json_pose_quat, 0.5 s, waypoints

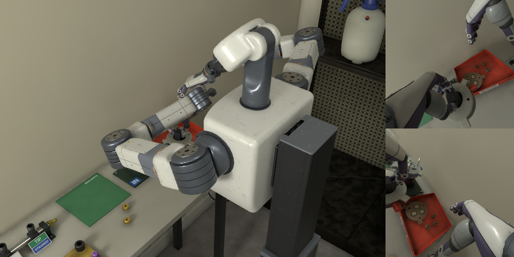R 530 -320 183, 0 0 -100, 90 43 0, 96, tips 15 -12 123, 21 106 124, 4 106 126, -13 107 121, -28 104 102. L 453 -141 172, 0 0 -100, -100 -2 0, 22, tips 16 -29 124, 24 -66 125, 6 -65 125, -10 -43 56, -22 -42 51. Base. Camera -473 859 1227, 52 -60 -61, -76 -65 -1
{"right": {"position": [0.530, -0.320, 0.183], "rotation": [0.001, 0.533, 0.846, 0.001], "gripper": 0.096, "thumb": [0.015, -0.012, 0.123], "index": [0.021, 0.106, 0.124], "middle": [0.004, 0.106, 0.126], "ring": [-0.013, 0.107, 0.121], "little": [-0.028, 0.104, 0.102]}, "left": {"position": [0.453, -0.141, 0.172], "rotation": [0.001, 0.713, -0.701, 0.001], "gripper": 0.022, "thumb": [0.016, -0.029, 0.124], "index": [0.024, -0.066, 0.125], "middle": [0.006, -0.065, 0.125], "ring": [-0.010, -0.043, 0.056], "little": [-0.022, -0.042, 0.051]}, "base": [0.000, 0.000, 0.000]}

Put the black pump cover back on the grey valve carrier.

{"right": {"position": [0.529, -0.320, 0.183], "little": [-0.028, 0.104, 0.103]}, "left": {"position": [0.537, -0.058, 0.256], "rotation": [0.001, 0.713, -0.701, 0.000], "gripper": 0.008, "thumb": [0.019, -0.060, 0.111], "index": [0.022, -0.050, 0.120], "middle": [0.006, -0.049, 0.118], "little": [-0.021, -0.041, 0.052]}}
